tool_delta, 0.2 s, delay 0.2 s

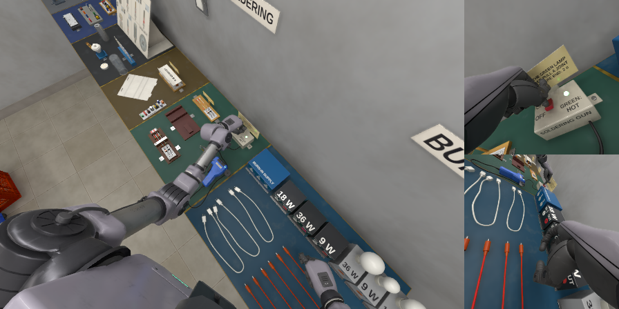R 279 792 -155, 0 100 5, -14 -5 99, 10, tips 15 29 109, 22 64 110, 5 44 74, -11 40 66, -27 38 59. L 36 820 458, 22 95 21, -69 31 -66, 0, tips 41 -76 97, 20 -45 122, 5 -40 64, -11 -37 58, -27 -36 54. Base. Camera 885, 0 93 36, 100 0 0

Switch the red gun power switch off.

R501499500500500500501t500500500i500500500m500500499r500500499l500500500 L499514515498500500500t500500500i500497501m500500500r500500500l499500500 B500500500
